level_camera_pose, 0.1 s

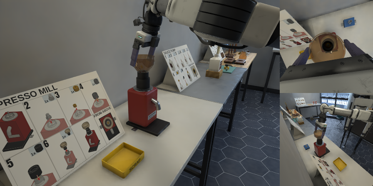R 6 165 767, -25 95 17, 58 1 81, 110. Camera 471, 0 38 93, 100 1 0
R502541442475595517558501581110

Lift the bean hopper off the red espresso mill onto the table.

R502544442475595517558501581110
